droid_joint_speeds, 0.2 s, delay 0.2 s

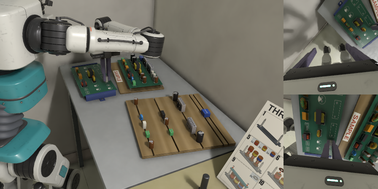R joints 71 59 -79 117 -101 89 20, 397 -255 50, 0 0 -100, 61 -80 0, 11. L joints 148 -1 -135 112 -30 47 -119, 345 22 176, 0 0 -100, 0 -100 0, 128. Torso joints 348. Base. Camera -607 -643 643, 82 17 -54, 23 -97 3

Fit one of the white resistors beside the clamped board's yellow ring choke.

[-0.05, 0.00, -0.02, -0.02, -0.05, -0.05, -0.01, 1.00, -0.01, 0.00, 0.00, -0.01, 0.00, 0.01, 0.00, 0.00, 0.000, 0.000, 0.000, 0.00]
